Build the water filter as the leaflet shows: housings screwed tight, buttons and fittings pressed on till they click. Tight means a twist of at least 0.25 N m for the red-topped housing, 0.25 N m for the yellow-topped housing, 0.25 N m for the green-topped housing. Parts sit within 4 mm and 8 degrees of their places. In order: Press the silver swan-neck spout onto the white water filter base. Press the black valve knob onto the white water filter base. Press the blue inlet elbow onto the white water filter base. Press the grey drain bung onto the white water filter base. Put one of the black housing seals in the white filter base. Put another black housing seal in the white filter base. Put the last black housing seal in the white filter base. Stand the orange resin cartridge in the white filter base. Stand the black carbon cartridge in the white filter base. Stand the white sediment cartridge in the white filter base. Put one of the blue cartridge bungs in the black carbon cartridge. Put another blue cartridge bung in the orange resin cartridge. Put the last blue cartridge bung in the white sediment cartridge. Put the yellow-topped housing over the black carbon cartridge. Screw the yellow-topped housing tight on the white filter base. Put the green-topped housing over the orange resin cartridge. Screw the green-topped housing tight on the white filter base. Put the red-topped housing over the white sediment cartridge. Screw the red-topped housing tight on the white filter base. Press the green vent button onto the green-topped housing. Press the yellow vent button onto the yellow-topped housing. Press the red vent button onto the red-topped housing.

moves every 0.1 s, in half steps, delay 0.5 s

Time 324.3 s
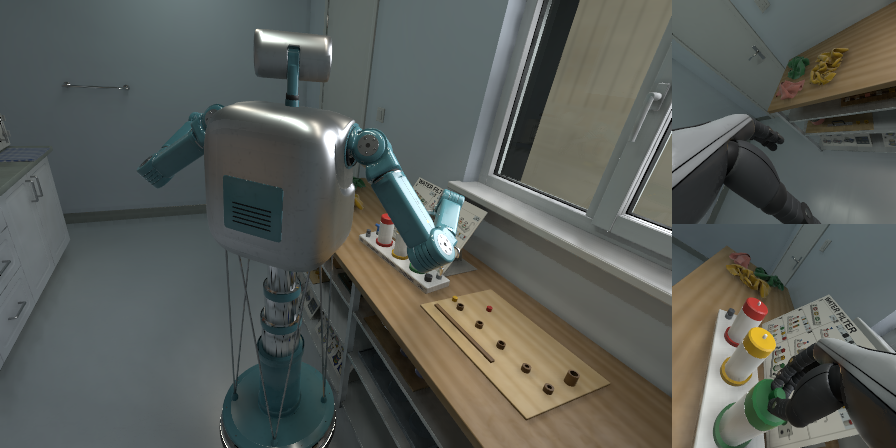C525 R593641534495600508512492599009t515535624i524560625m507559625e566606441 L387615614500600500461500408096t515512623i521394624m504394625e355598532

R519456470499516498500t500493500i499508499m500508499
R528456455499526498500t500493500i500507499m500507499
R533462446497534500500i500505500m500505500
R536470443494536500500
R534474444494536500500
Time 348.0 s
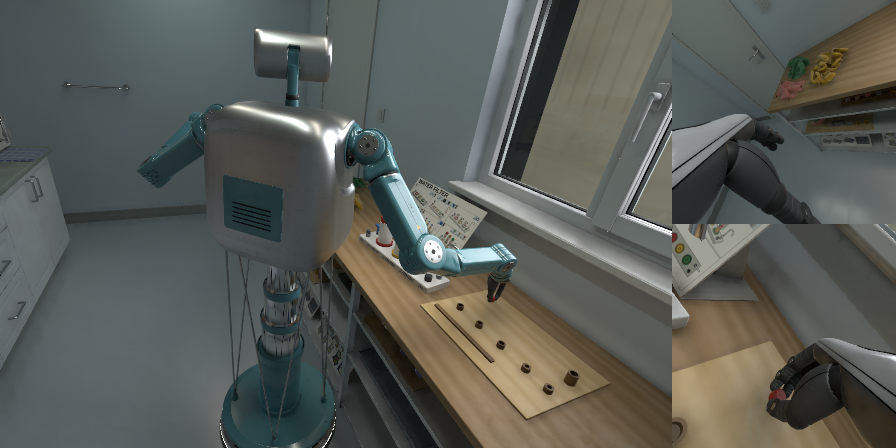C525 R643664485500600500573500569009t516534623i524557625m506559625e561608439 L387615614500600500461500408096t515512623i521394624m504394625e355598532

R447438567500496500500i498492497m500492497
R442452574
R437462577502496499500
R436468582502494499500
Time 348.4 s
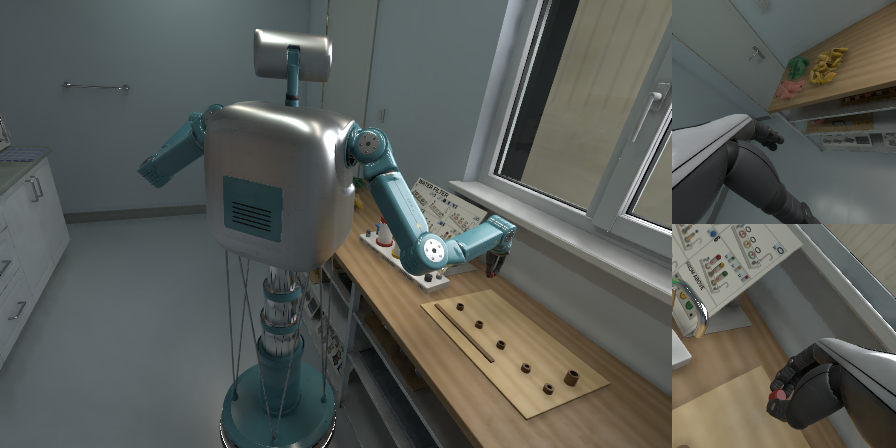C525 R636644493501600501572499570008t515534623i524556625m506559624e560606435 L387615614500600500461500408096t515512623i521394624m504394625e355598532

R436468582
R437470580503496500500
R436470579503496500500
R436476579501494502500
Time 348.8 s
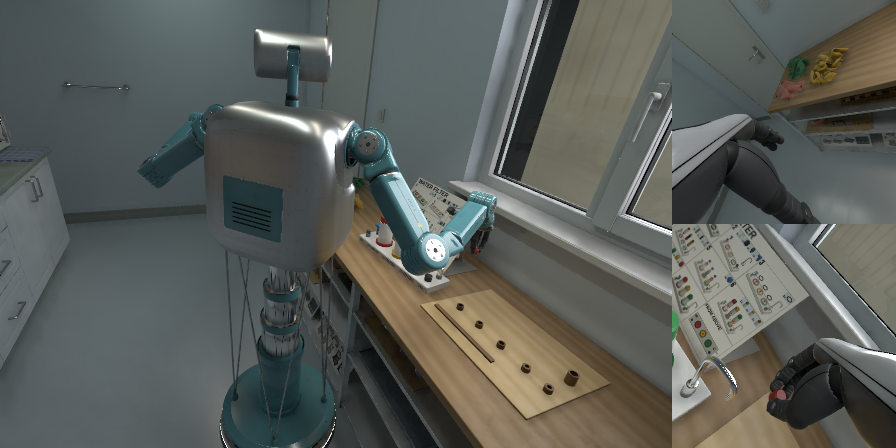C525 R624633508502600501570498571008t516534623i524556625m506559625e562607438 L387615614500600500461500408096t515512623i521394624m504394625e355598532

R437484577500494500500
R436498579502496499500
R434508580503496500500
R433512581503494500500
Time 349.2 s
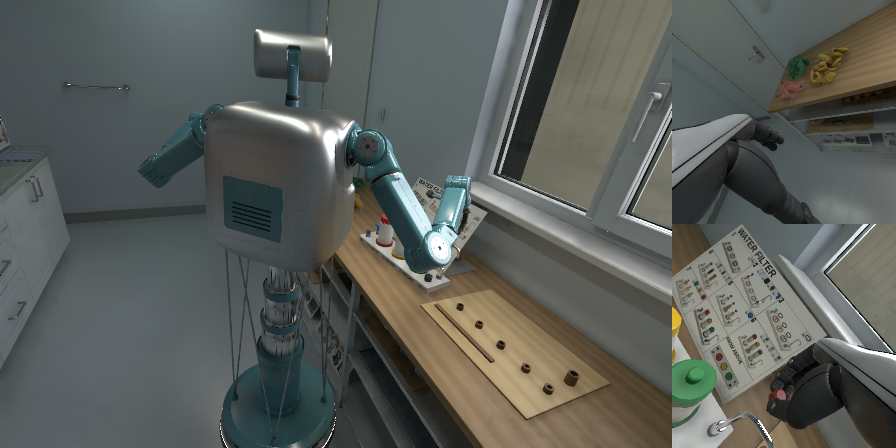C525 R610627526502600502568497573008t516534623i524556625m506559625e567609446 L387615614500600500461500408096t515512623i521394624m504394625e355598532

R433514584
R433514584502496499500
R433514584502494499500
R433514581503494500500
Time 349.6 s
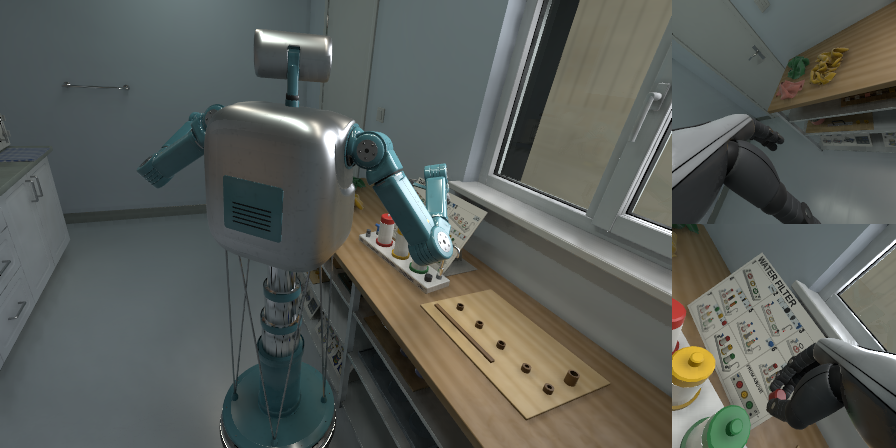C525 R596626543503600503566496575008t516534623i524556625m506559625e571611458 L387615614500600500461500408096t515512623i521394624m504394625e355598532

R434516580503496500500
R437520577502496499500
R444524569502496499500
R459528551503496500500
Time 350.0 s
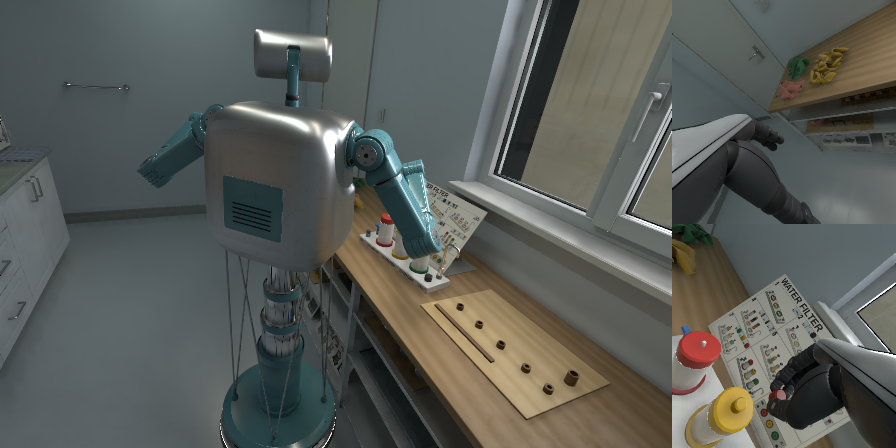C525 R582629561504600503563495578008t516534623i524556625m506559625e568616475 L387615614500600500461500408096t515512623i521394624m504394625e355598532

R475530529
R489520512
hold
hold
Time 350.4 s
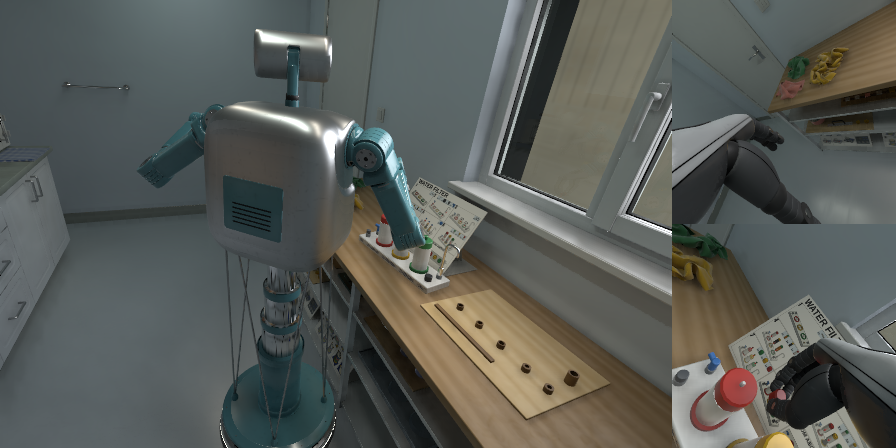C525 R569633577504600504561494579008t516534623i524556625m506559625e561619491 L387615614500600500461500408096t515512623i521394624m504394625e355598532

hold
hold
hold
R500504500499500498500
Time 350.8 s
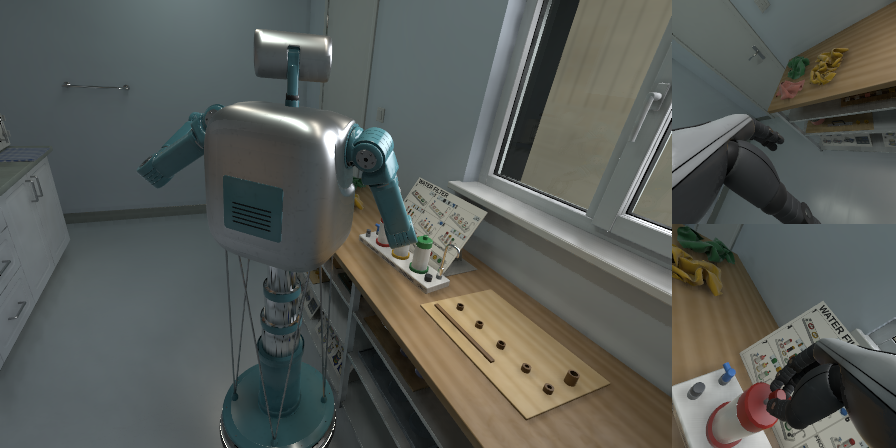C525 R565637581504600505560494580008t516534623i524556625m506559625e558619493 L387615614500600500461500408096t515512623i521394624m504394625e355598532

R497508503494500500500
R497510505493500501500
R498510504
R500510500499500498500
R499510498
R500512500
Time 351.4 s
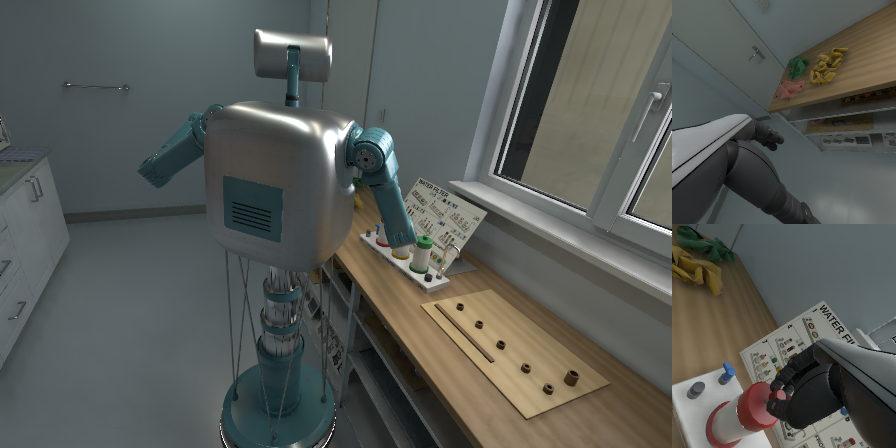C525 R565638581504600503560495580008t516534623i524556625m506559625e558619493 L387615614500600500461500408096t515512623i521394624m504394625e355598532

R500512500
R500512500
R500514500
hold
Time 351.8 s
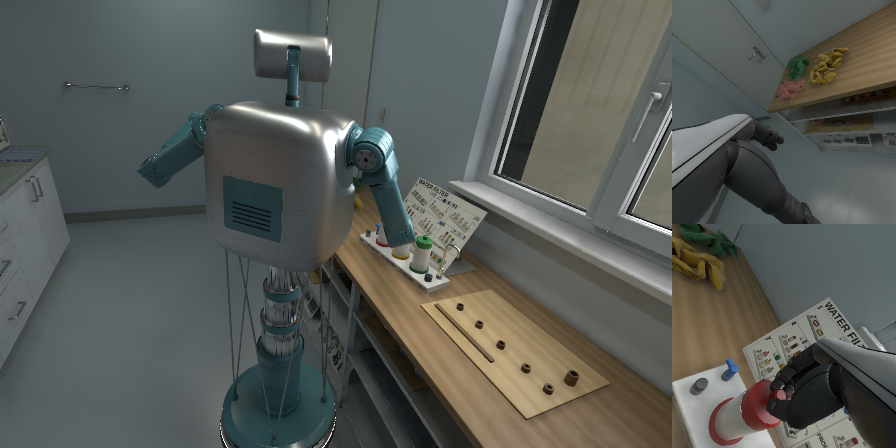C525 R565640582504600502560496580008t516534623i524556625m506559625e558620494 L387615614500600500461500408096t515512623i521394624m504394625e355598532

R500514500
R500510500
R500506500
R500500500
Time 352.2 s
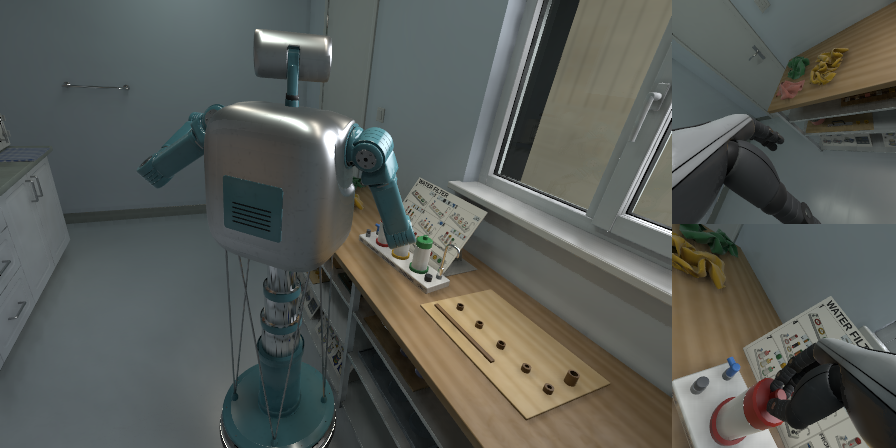C525 R565642582505600502560496580008t516534623i524556625m506559625e557620493 L387615614500600500461500408096t515512623i521394624m504394625e355598532

hold
R500500500t501514495i498492497
Rt500510497i499494498m500494497
hold
Rt500509498i499495499m500495498
